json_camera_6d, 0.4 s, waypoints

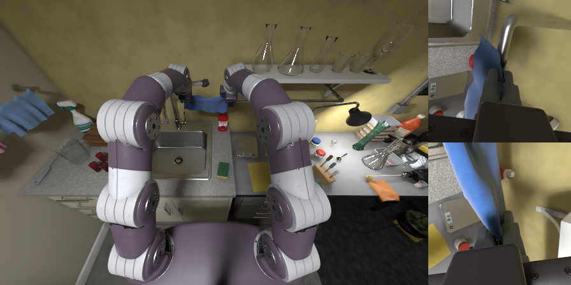R 70 -217 699, -1 3 100, 0 -100 3, 13. L -121 -219 700, -1 2 100, 0 -100 2, 7. Base. Head 0 48. Camera 1686, 0 -67 -74
{"right": {"position": [0.070, -0.217, 0.699], "rotation": [-1.000, 0.002, -0.007, -0.002, -0.999, 0.033], "gripper": 0.013}, "left": {"position": [-0.121, -0.219, 0.700], "rotation": [-1.000, 0.003, -0.006, -0.003, -1.000, 0.024], "gripper": 0.007}, "base": [0.000, 0.000, 0.000], "head": [-0.002, 0.838]}

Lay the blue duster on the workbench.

{"right": {"position": [0.071, -0.217, 0.694], "rotation": [-1.000, 0.002, -0.007, -0.002, -0.999, 0.035], "gripper": 0.011}, "left": {"position": [-0.121, -0.218, 0.694], "rotation": [-1.000, 0.002, -0.006, -0.003, -1.000, 0.026], "gripper": 0.006}, "base": [0.000, 0.000, 0.000], "head": [-0.003, 0.838]}
